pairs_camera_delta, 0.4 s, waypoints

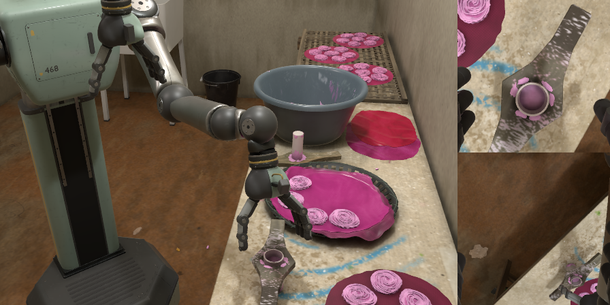R -220 -154 1056, 2 87 50, 82 -30 48, 126, tips 0 -75 145, 23 74 147, 0 74 147, -23 74 147. L 93 173 1015, 14 98 10, -96 16 -23, 115, tips 0 67 145, 23 -65 147, 0 -65 147, -23 -65 147. Camera 798, -2 -87 -49

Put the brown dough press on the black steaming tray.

R: position x=+0 y=+0 z=+0 | L: position x=-2 y=+23 z=+15 rotation rx=+0.0 ry=-0.5 rz=-0.2 grip=-10 thumb thumb_x=+0 thumb_y=-6 thumb_z=+0 index index_x=+0 index_y=+7 index_z=+0 middle middle_x=+0 middle_y=+7 middle_z=+0 ring ring_x=+0 ring_y=+7 ring_z=+0
